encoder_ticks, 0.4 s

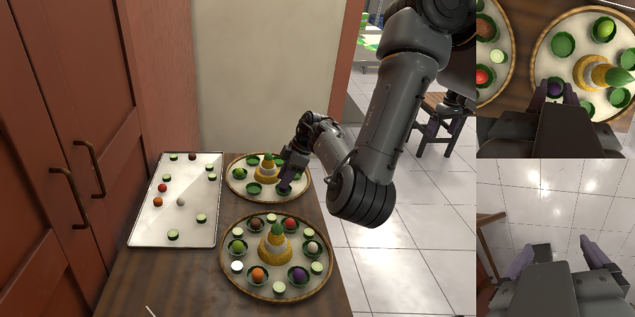R joints 0 0 16 100 -1 -100 -14, 418 -348 851, 0 0 -100, 0 -100 0, 94. L joints -35 27 -4 125 17 -88 78, 261 385 860, 9 33 -94, 97 -25 0, 34. Torso joints 524. Base. Camera -469 709 1462, 81 -20 -55, -24 -97 0
2047,2045,2226,3186,2031,911,1887,94,1655,2359,1998,3472,2243,1050,2937,34,524,0,0,2048

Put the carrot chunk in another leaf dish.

2048,2045,2225,3186,2031,911,1888,94,1700,2157,2253,3441,2187,1064,2660,39,524,0,0,2048
